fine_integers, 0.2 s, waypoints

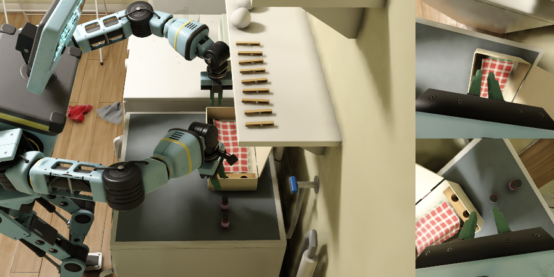R 627 -142 109, 27 -5 -96, -37 -93 -6, 37. L 627 209 127, 1 0 -100, 100 -1 1, 15. Base. Camera 539 -1135 1359, 3 68 -73, 100 -3 2
62688,-14173,10854,-30471,5979,-4379,3675,62675,20942,12732,22219,22035,105,1450,0,0,0

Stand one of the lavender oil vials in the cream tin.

62574,-16316,10441,-30927,2531,-4978,3975,62676,20930,12736,22223,22038,112,1450,-87,22,8
